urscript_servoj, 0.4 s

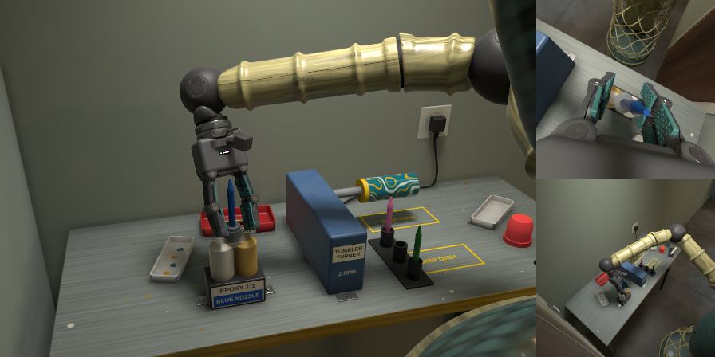R joints 116 21 67 86 141 98 54, 692 -2 159, -51 -1 -86, -4 100 1, 45. Torso joints 491. Camera -46 263 613, 83 -37 -43, -41 -91 -1
servoj([2.0303, 0.3710, 1.1635, 1.4931, 2.4600, 1.7062, 0.9462])
rq_move(153)
set_torso([0.491])

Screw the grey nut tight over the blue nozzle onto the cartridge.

servoj([2.0201, 0.2737, 1.2158, 1.5223, 2.1463, 1.9139, 0.2412])
